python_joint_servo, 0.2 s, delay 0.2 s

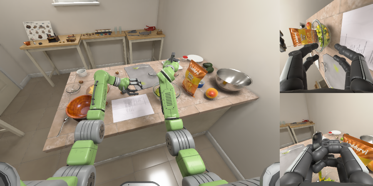R joints -8 13 52 62 -24 -63 137, 778 -230 297, 90 -40 -14, -40 -91 3, 0, tips 20 22 119, 18 -13 86, -18 -19 91, -18 11 117. L joints 2 21 55 33 93 -112 -33, 659 11 149, 18 -83 -53, -11 52 -85, 42, tips 19 29 147, 18 -29 147, -18 -29 147, -18 29 147. Torso joints 710. Base. Head 0 45. Camera 116 0 650, 71 0 -71, 0 -100 0
right.servo_j([-0.145, 0.224, 0.905, 1.077, -0.418, -1.099, 2.397])
right.gripper.move(0.000)
right.move_thumb(0.020, 0.022, 0.119)
right.move_index(0.018, -0.013, 0.086)
right.move_middle(-0.018, -0.019, 0.091)
right.move_ring(-0.018, 0.011, 0.117)
left.servo_j([0.039, 0.359, 0.964, 0.568, 1.625, -1.953, -0.575])
left.gripper.move(0.042)
left.move_thumb(0.019, 0.029, 0.147)
left.move_index(0.018, -0.029, 0.147)
left.move_middle(-0.018, -0.029, 0.147)
left.move_ring(-0.018, 0.029, 0.147)
torso.move(0.710)
base.move(0.000, 0.000, 0.000)
head.move(0.000, 0.780)

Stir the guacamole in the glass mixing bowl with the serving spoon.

right.servo_j([-0.114, 0.192, 0.767, 1.082, -0.521, -0.770, 2.414])
right.move_thumb(0.020, 0.032, 0.106)
right.move_index(0.018, -0.020, 0.085)
right.move_middle(-0.018, -0.022, 0.095)
right.move_ring(-0.018, 0.021, 0.104)
left.servo_j([0.040, 0.357, 0.967, 0.569, 1.626, -1.954, -0.574])
left.move_thumb(0.019, 0.028, 0.147)
left.move_ring(-0.018, 0.028, 0.147)
